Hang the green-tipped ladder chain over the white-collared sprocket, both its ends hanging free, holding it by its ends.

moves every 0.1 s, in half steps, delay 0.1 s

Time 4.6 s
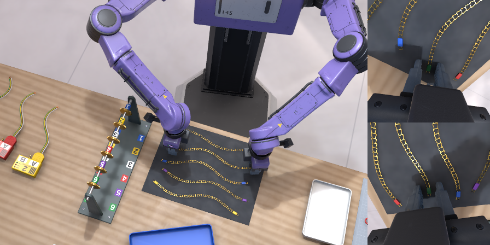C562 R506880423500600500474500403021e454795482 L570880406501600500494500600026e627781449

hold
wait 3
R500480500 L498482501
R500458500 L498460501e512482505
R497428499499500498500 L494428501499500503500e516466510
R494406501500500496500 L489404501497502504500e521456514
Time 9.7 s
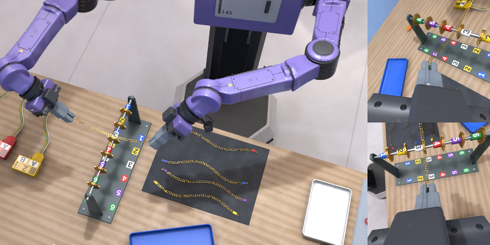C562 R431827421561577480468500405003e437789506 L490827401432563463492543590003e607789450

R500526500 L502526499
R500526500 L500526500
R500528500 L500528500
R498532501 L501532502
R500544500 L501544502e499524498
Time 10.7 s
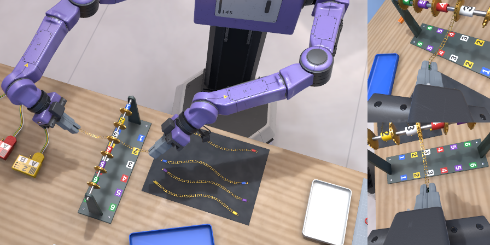C562 R433846420561577480469500405003e437795506 L489846401432563463492543590003e605798450

R569596477 L430596526e421562538
R581582475 L420584529e407562551
R581562475 L422562528
R571544477 L431542523
R548524485 L453524517
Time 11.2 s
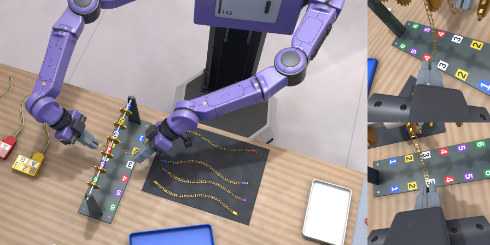C562 R446863416561577480469501405003e437801505 L476863406432563464492543590003e590809457

R528512493
R512502496
hold
hold
hold
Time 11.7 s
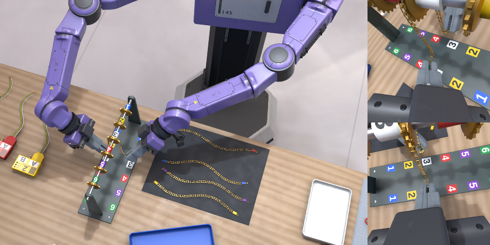C562 R451865414561577480469500405003e437802504 L471865407432563463492543590003e583812462

hold
R500500500500500500537 L500498500500500500537
hold
hold
L500500500
R498498501 L501500502
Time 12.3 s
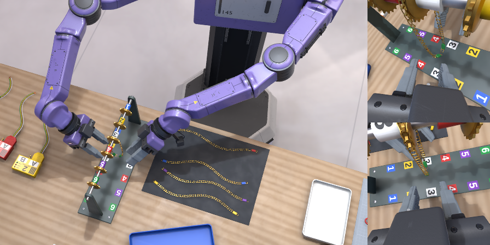C562 R451865414561577480469500405040e438802504 L471865407432563463492543590040e583812462

R487492506 L515494504
R473484509 L534486510
R453472517 L560472517e587464443
R437460521 L580460525
R426444526 L595444528
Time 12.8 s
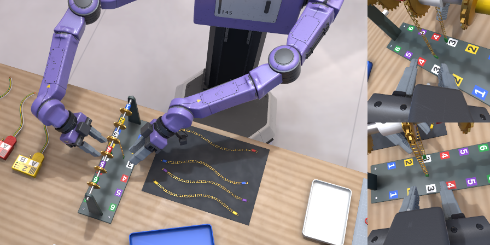C562 R449864415561576480469500405040e437801505 L473864408432563463491544590040e588809458

R420432529 L600432530
R424424527 L596424530503500501500e614444460
R431422523e501484502 L586422528e601448474
R446428518e502478499 L567428522e579456487
R460440514 L551438517e556460492
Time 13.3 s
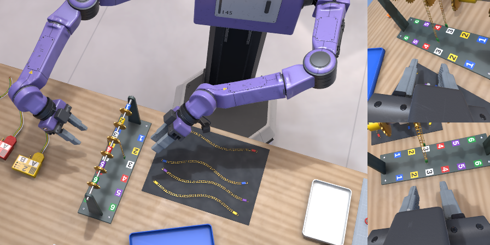C562 R435853420561577480468500405040e437798506 L491853413432563463491543590040e610799448

R475460508500500500500 L532458511e534470496
R487478505 Le517484498
hold
hold
hold
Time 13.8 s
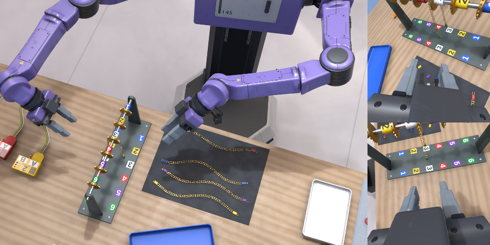C562 R428843422561576480468500405040e437795505 L499843416432563463491543590040e618794447

hold
hold
hold
hold
hold
